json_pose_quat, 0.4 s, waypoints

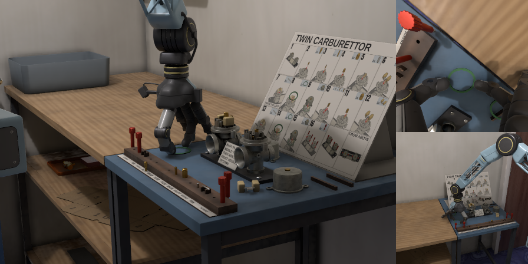R 738 306 806, -1 -1 -100, 91 42 -2, 50, tips 0 -38 159, 30 125 157, 0 35 161, -30 125 157. Base. Camera -172 -953 1232, 59 77 -24, 79 -62 -3
{"arm": {"position": [0.738, 0.306, 0.806], "rotation": [0.003, -0.537, -0.844, 0.008], "gripper": 0.050, "thumb": [0.000, -0.038, 0.159], "index": [0.030, 0.125, 0.157], "middle": [0.000, 0.035, 0.161], "ring": [-0.030, 0.125, 0.157]}, "base": [0.000, 0.000, 0.000]}

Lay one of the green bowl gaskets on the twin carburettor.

{"arm": {"position": [0.738, 0.307, 0.816], "rotation": [0.002, -0.537, -0.843, 0.007], "gripper": 0.036, "thumb": [0.000, -0.034, 0.161], "index": [0.030, 0.118, 0.163], "middle": [0.000, 0.027, 0.159], "ring": [-0.030, 0.118, 0.163]}}
